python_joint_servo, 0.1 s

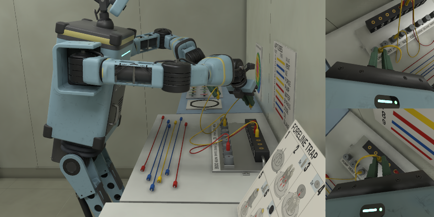R joints 99 15 -90 72 82 -50 3, 631 28 163, 38 48 -79, 81 -59 4, 12. L joints 116 59 -112 120 71 -42 25, 498 202 162, 48 -39 -79, -68 -73 -5, 12. Torso joints 489. Base. Camera 461 -1527 570, -12 96 -26, 99 11 -5
right.servo_j([1.736, 0.267, -1.568, 1.250, 1.426, -0.868, 0.059])
right.gripper.move(0.012)
left.servo_j([2.020, 1.036, -1.955, 2.088, 1.235, -0.730, 0.434])
left.gripper.move(0.012)
torso.move(0.489)
base.move(0.000, 0.000, 0.000)

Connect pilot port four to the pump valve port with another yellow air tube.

right.servo_j([1.668, 0.289, -1.542, 1.172, 1.497, -0.843, -0.087])
right.gripper.move(0.000)
left.servo_j([1.962, 0.976, -1.991, 1.968, 1.267, -0.636, 0.380])
left.gripper.move(0.000)
